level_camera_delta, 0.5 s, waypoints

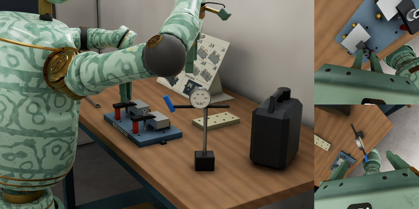R 88 383 1332, -1 100 0, -14 0 -99, 110. L -112 621 1712, 1 100 0, -45 0 -89, 22. Base. Camera 716, 0 35 94, 100 1 0

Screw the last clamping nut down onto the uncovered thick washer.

R500500500 L500499501500461500500 B500500500
